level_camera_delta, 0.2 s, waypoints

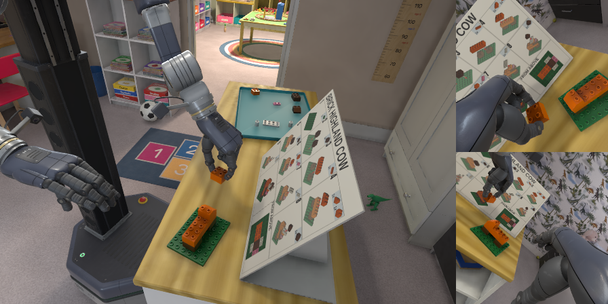R -241 384 334, 42 90 -14, 89 -44 -14, 96, tips 15 -12 123, 21 106 124, 4 106 125, -13 107 122, -28 104 102. L 3 408 461, 0 100 0, -85 0 53, 14, tips 15 -28 124, 16 -69 125, 6 -45 63, -10 -42 56, -22 -42 51. Base. Camera 1311, 3 61 80, 100 -6 0

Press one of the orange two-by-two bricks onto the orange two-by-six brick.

R500500500i500500500r500500500 L480499453500495500486t502480494i502519495m500500500r500500501l501501501 B500500500
